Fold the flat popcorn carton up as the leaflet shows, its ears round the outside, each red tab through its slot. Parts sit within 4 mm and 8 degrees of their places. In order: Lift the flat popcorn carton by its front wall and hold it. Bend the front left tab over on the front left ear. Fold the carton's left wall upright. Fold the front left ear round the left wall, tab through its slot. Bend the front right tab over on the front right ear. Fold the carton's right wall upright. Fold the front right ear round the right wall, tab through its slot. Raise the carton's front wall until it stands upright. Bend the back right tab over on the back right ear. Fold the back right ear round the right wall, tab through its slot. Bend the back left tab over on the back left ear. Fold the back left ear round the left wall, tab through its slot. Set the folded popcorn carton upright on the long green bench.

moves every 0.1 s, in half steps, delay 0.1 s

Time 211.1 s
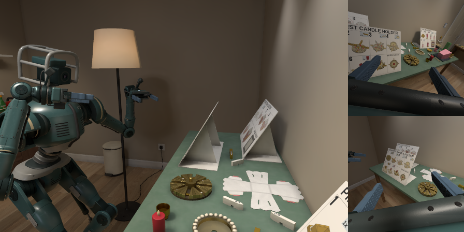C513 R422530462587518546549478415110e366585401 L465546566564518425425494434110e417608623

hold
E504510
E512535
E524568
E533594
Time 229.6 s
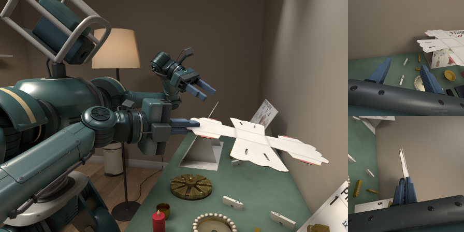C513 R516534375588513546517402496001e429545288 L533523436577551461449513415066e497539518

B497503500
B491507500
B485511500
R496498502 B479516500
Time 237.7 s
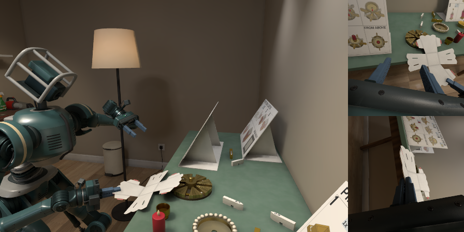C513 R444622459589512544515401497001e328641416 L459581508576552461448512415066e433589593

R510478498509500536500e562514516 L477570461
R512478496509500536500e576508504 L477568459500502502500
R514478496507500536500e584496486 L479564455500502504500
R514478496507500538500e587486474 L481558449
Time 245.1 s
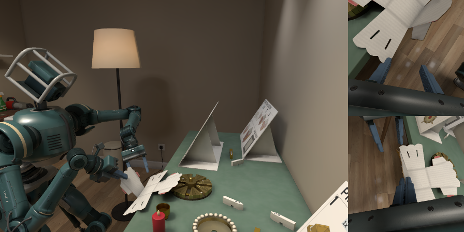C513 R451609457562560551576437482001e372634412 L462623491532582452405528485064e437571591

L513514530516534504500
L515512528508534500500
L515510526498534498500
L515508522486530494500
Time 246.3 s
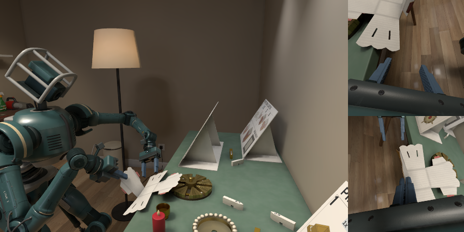C513 R451609457562560551576437482001e372634412 L473631502507561421417547529064e426585605

L505512456498502498500
L487476454500502498500
L477446467498504494500e512472492
L475434467496508490500e510466496
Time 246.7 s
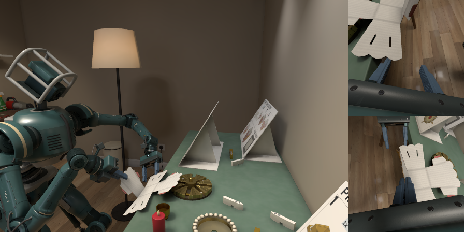C513 R451609457562560551576437482001e372633412 L471627494506559420418549530064e429584601

L477438459496510486500e514474488
L481450447496512484500
L486460440496512482500
L490476442496512484500
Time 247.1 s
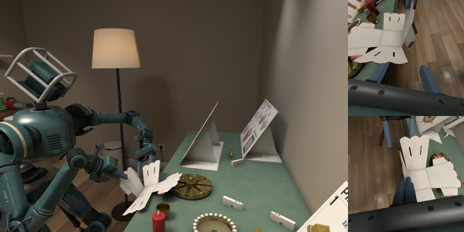C513 R451609456562560550576437481001e372633412 L467616483507556417427559534064e433580597

L495490446496510488500
L497496460
L495498472
L498500486500500498500
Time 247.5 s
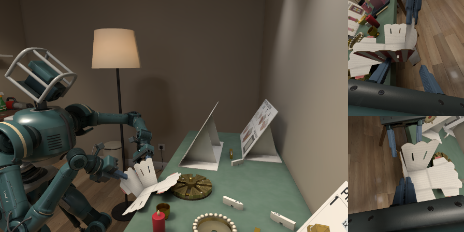C513 R451609457562560551576437482001e372634412 L466614474506554416432564536064e436580590

hold
hold
L512492496500506500494
R500500500500500498500 L522484489500514500487
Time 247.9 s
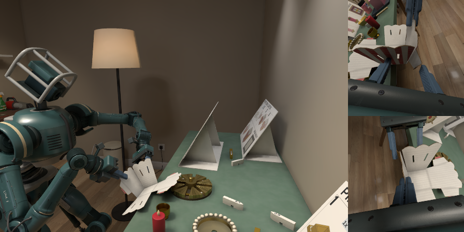C513 R451609457562560551576437482001e372633412 L467614473505554416433564537063e437580589

R500502500 L518486490504516498500
L508492496508512498486
R502498500500500506500 L508494498510510500500
R506494498500500510500 L510496498510510504491
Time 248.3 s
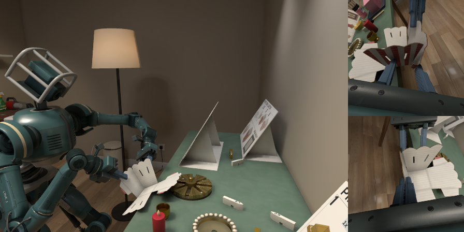C513 R451609457562560551575437482001e372634412 L469612472498557418437563546040e438581586

R506496498502500512500 L510496496504506504500
R506496500502500510500 L506494496498498504496
L504496496494490506500
R502500500 L504496498490486506500
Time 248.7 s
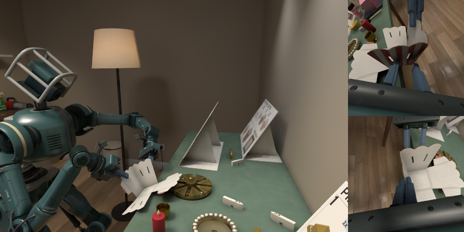C513 R453608457558563551580443481001e376631412 L471610471495558419435560547029e440580583

R500502500500500502500 L502498498488484506500
L502498496488482506500
L502498496486478508500
L500498496484476510500
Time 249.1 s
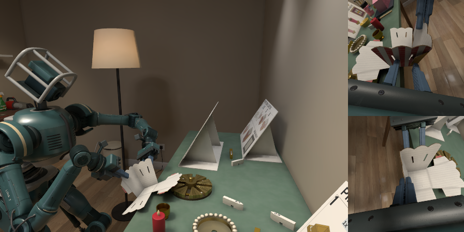C513 R453608456558563552580443481001e376631412 L471610471504550414427560532029e438582586

L498500494484474510500e494488516
L498500494484476508500
L498498496490486504500
L498496502496496502500
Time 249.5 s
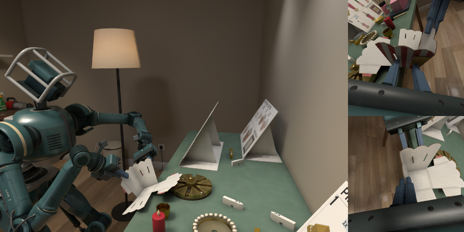C513 R453608456558563551580443481001e376631412 L471610470515542411420558514029e437579589

R498504502500498496500 L497486520
R496506502498498492500 L495480538500500500490
L497482534
R498500500 L498492514
